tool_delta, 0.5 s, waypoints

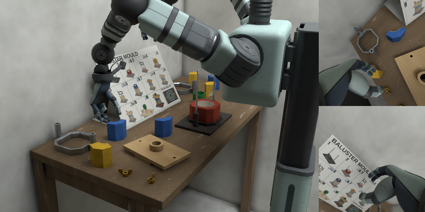R -37 256 1447, -1 100 0, -72 -1 69, 43, tips 13 11 104, 20 67 105, 5 67 105, -8 34 55. L -150 433 1031, 53 81 -25, 79 -58 -20, 39, tips 13 -14 104, 20 -65 105, 5 -65 105, -8 -34 56. Base. Camera 598, 0 36 93, 100 0 0

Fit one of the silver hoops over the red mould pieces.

R499500499500500499501t500500500i500500500m500500500r500499499 L507446510534528436501t500500500m500500500r500500500 B500499500
